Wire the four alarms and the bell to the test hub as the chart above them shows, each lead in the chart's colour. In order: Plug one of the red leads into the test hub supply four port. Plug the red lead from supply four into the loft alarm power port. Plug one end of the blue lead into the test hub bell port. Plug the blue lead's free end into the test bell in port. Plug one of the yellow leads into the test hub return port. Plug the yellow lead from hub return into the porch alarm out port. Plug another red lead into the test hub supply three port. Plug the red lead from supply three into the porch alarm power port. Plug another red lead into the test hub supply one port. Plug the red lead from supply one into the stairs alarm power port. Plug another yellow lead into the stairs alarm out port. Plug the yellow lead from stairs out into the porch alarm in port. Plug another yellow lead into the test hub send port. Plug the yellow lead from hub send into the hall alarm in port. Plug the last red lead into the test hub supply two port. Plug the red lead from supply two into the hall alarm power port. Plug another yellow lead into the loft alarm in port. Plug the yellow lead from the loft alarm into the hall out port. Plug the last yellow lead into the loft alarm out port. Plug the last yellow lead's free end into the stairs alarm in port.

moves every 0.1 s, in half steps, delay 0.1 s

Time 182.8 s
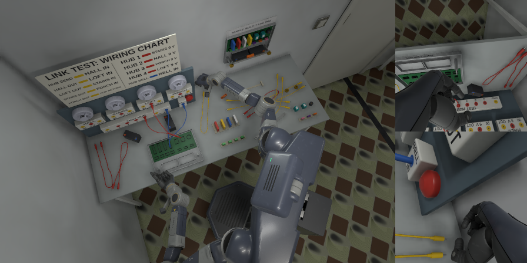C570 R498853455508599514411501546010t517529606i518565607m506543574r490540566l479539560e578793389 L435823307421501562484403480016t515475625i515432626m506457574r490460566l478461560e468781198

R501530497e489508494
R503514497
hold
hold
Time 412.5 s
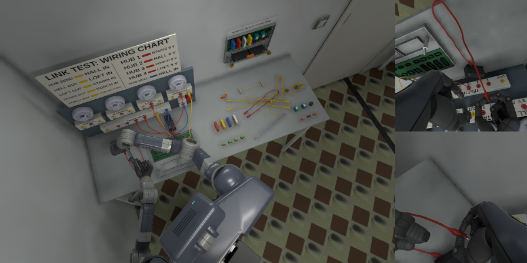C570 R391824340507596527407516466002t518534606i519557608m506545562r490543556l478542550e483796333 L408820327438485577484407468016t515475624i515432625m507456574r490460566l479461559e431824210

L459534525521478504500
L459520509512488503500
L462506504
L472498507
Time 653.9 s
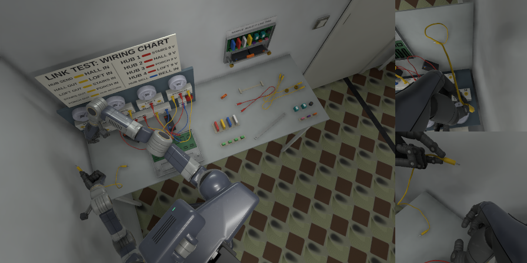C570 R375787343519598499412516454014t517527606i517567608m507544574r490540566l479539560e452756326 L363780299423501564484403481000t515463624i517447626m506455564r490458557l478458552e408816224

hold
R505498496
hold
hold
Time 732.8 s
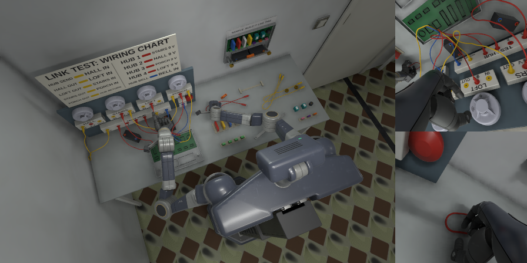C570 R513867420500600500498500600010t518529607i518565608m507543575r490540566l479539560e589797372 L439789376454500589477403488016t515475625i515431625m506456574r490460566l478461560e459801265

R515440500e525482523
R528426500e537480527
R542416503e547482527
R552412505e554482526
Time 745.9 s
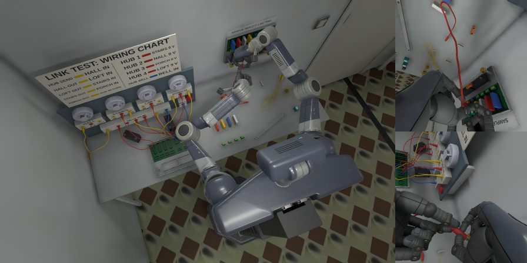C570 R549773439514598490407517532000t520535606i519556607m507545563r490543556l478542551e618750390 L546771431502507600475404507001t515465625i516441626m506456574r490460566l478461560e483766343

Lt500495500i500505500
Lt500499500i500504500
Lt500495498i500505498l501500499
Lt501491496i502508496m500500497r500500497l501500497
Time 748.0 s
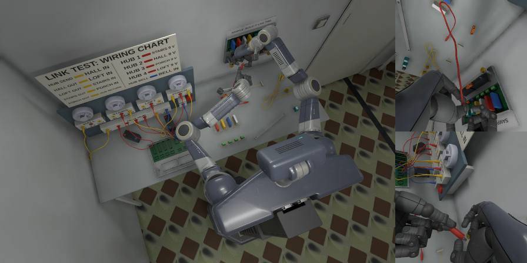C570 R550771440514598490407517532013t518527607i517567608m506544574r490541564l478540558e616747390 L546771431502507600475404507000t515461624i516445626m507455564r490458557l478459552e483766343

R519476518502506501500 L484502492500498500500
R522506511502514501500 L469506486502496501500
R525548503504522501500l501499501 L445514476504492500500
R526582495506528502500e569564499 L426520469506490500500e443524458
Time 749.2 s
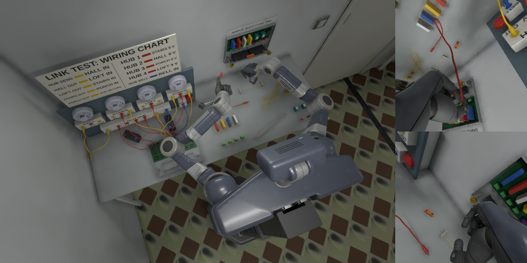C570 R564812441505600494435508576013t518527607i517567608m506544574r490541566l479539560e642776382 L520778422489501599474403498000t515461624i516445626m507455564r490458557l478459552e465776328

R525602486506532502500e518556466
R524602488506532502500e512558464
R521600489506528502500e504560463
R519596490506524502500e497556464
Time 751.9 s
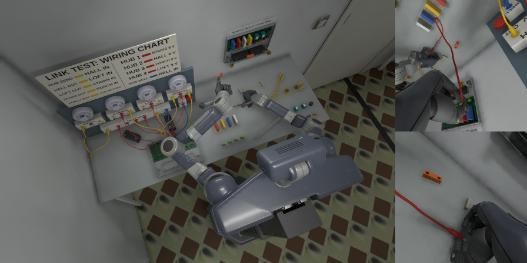C570 R570870437500600500466500594013t518527607i517567608m506544574r490541566l479539560e641806365 L520778422489501599474403498000t515461624i516445626m507455564r490458557l478459552e465776328

hold
R501500498
hold
hold
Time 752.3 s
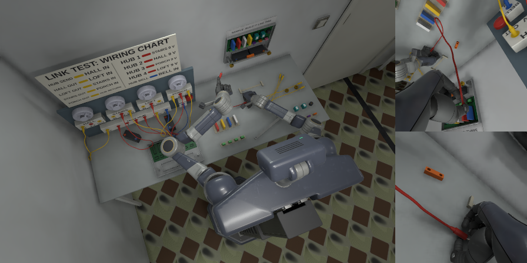C570 R570871437500600500466500594013t518527607i517567608m506544574r490541566l479539560e641806365 L520778422489501599474403498000t515461624i516445626m507455564r490458557l478459552e465775328

Rt500504500i501496500
Rt500505500i501495500
Ri501495500
Ri500495500
Ri500495500
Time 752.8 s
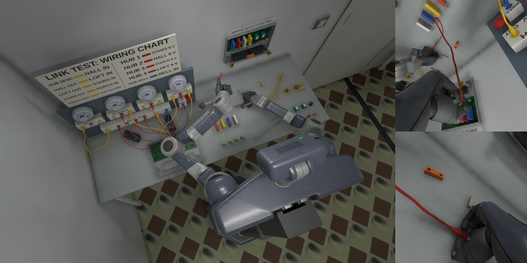C570 R570871437500600500466500594006t518532607i518562608m506544574r490541566l479539560e641806365 L520778422489501599474403498000t515461624i516445626m507455564r490458557l478459552e465775328

Rt500501500i500495500
Rt500502500i501495500
Rt500503500i501495500
Rt500500499i500499499
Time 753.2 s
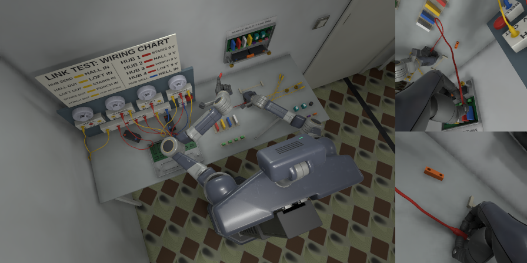C570 R570871437500600500466500594003t518533607i519557608m506544574r490541566l479539560e641806365 L520778422489501599474403498000t515461624i516445626m507455564r490458557l478459552e465775328

Rt500504497i500496497m500500499r500500499l500500499
R501498498500498500500t501509494i501491494m500500497r500500497l500500497
Rt502513493i503488493l501500497
Rm500500497r500500497
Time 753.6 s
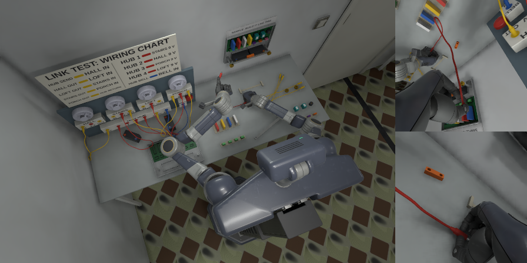C570 R570871437500600500465500594000t518535605i519556608m506544572r490541564l479539558e641805365 L520778422489501599474403498000t515461624i516445626m507455564r490458557l478459552e465775328

R500494496t501512495i503487493m500500497r500500497l501501497
R499486497m500500497
R497470497t501513494m500500497r500500497l500500498
R493452495m500500497r500500497l500500498
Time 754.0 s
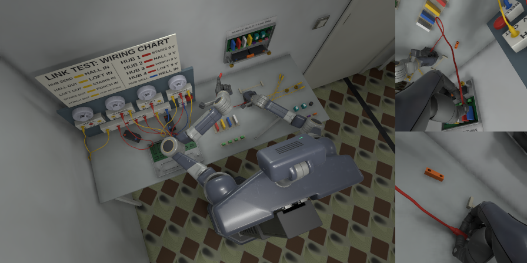C570 R570869437500600500465500594000t518535606i519555608m506544569r490541561l479540555e642805365 L520778422489501599474403498000t515461624i516445626m507455564r490458557l478459552e465775328

R490432494
R487418490i503487491m500500497r500501497l500501498e508472523
R485406488e506466528
R482398486e502462529 L499500497
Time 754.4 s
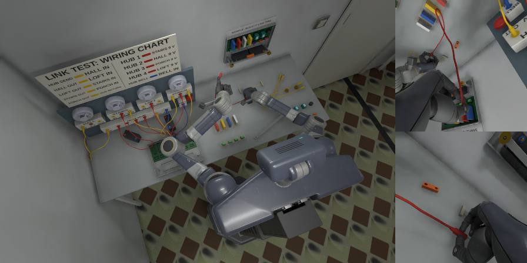C570 R568856436500600500465500594000t518535606i519555608m506544566r490541558l479540553e643801368 L520778422489501599474403498000t515461624i516445626m507455564r490458557l478459552e465776328

R480394486m500501498r499501499l500501499e496458531 L494506493
R480392486e493456534 L488518491
R482392486e489454534 L478532485
R480392486e484452535 L468540479
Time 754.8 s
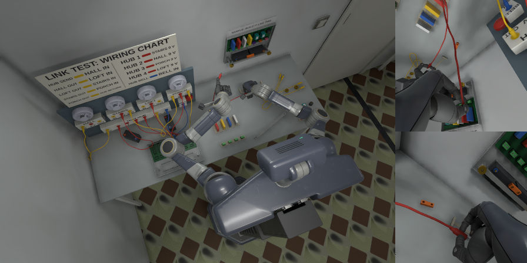C570 R563830433500600501465499594000t518535606i519555608m506545563r490542556l478541551e643790376 L518781421489501599474403498000t515461624i516445626m507455564r490458557l478459552e463778325

R473398481500496500500e480450535 L450536468500498500500
R465408475499490497500e474452533 L435526457500494500500
R447430464497478497500e462458530 L421512450500492500500
R428452454495466496500e453468527 L411504443500490500500
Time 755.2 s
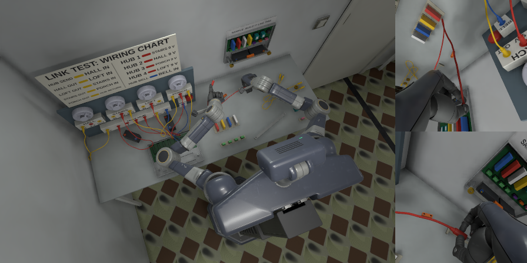C570 R556809429501600500460500592000t518535606i519555608m506545563r490542556l478541551e638780383 L506788414486501599475403497000t515461624i516445626m507455564r490458557l478459552e456784311

R415468447496458494500e445470526 L407502442500490500500
R411474443496454494500e437472523 L407500442500490500500
R409476441496454494500e434474519 L409500443500490500500
R409476441496454494500e427472516 L410500443500490500500
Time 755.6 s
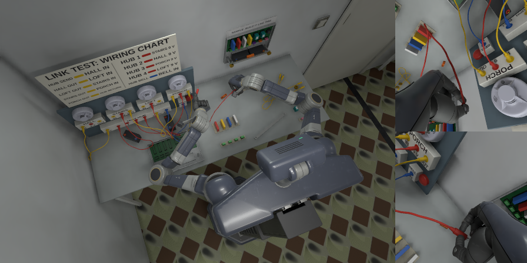C570 R538802417506600497433506574000t518535606i519555608m506545563r490542556l478541551e625773388 L485789401479500598475403495000t515461624i516445626m507455564r490458557l478459552e450787290

R411474442495452496500 L409500443500490500500
R410474443495452496500 L409500443500490500500
R411476442496454494500 L414500445500490500500
R411476442496454494500 L421500450500490500500
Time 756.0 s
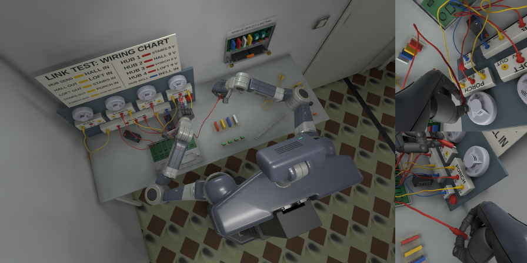C570 R517797405512599497411512545000t518535606i519555608m506545563r490542556l478541551e606768389 L464789389472500596475403493000t515461624i516445626m507455564r490458557l478459552e450789271

R415476443495454496500e413468487 L439500463500492500500
R422478448495458496500 L462500476
R442484462496468499500 L485498488
R465488475498480499500 L500498496
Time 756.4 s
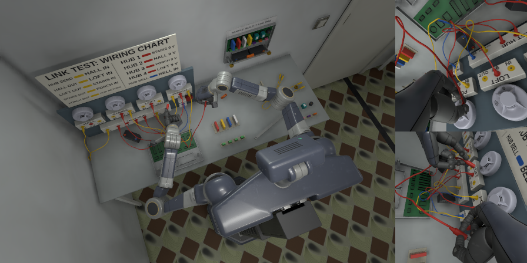C570 R500793394517599498403517516000t518535606i519555608m506545563r490542556l478541551e591763386 L452789382468500595475403492000t515461624i516445626m507455564r490458557l478459552e451789263

R489494489500492500500
L504498500
hold
R503498497
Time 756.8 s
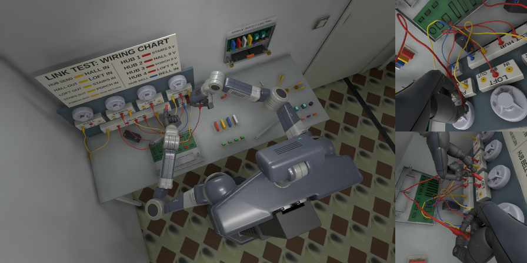C570 R495791391517598499402518507000t518535606i519555608m506545563r490542556l478541551e585761384 L452789381467500595475403492000t515461624i516445626m507455564r490458557l478459552e451789263

hold
hold
hold
R504500500t501512494i503487490r500501499 L504498500
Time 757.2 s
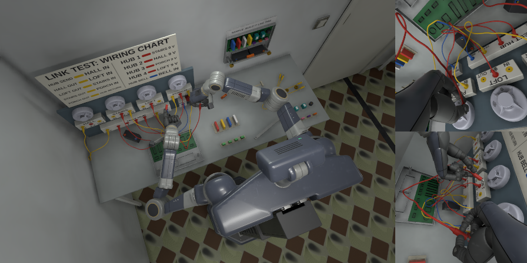C570 R495791391517598499402517507000t518535606i519555608m506545563r490542556l478541551e585761384 L451789381467500595475403492000t515461624i516445626m507455564r490458557l478459552e451789263

hold
L504498500
R505498498
hold
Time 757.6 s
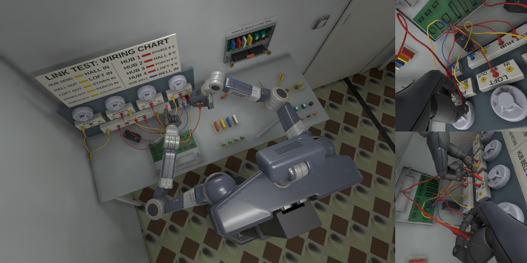C570 R496792391517599499402517507000t518535606i519555608m506545563r490543556l478541551e586761384 L452789381467500595475403492000t515461624i516445626m507455564r490458557l478459552e451789263

B500502500
B499510500
B497521499
B495532499
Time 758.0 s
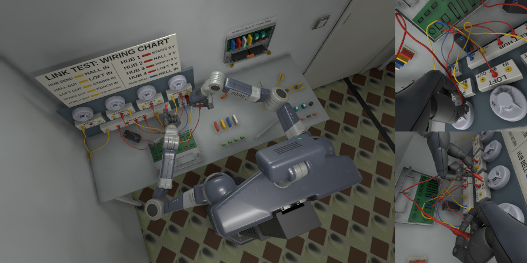C570 R493791390517599499402517507000t518535606i519555608m506545563r490543556l478541551e582762382 L449789380468501595476403492000t515461624i516445626m507455564r490458557l478459552e447789261

B493541500
B493548500
B492552499
B492554499
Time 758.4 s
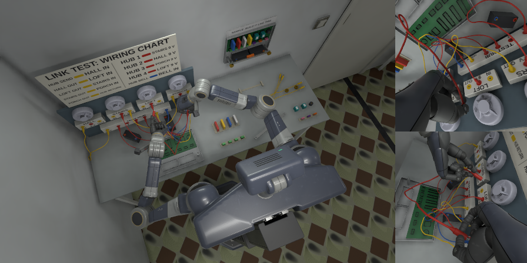C570 R474791378517599499402517507000t518535606i519555608m506545563r490543556l478541551e564762372 L430789369468500595475403492000t515461624i516445626m507455564r490458557l478459552e429789250

B492554499
B492552499
B493548499
B494542499
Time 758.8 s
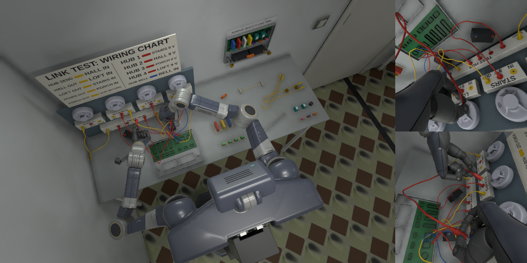C570 R454791367517598499402517508000t518535606i519555608m506545563r490543556l478541551e544762360 L410789358468500595475404492000t515461624i516445626m507455564r490458557l478459552e409789240

B495533499
B496523500
B498512500
hold
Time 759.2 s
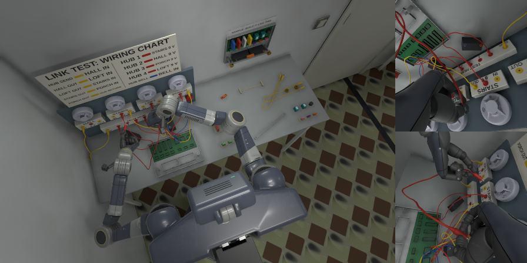C570 R444792362518598499402518508000t518535606i519555608m506545563r490543556l478541551e536762355 L400789353468500595475404492000t515461624i516445626m507455564r490458557l478459552e400789235

hold
hold
hold
hold
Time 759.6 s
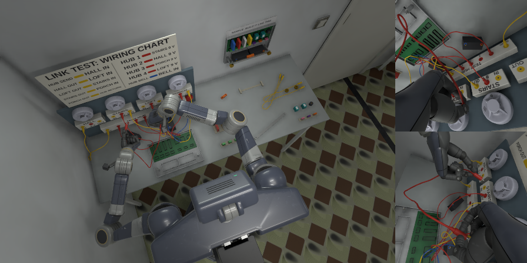C570 R446791363517599499402517508000t518535606i519555608m506545563r490543556l478541551e535762355 L402789354468501595475403492000t515461624i516445626m507455564r490458557l478459552e399789235

hold
hold
hold
hold
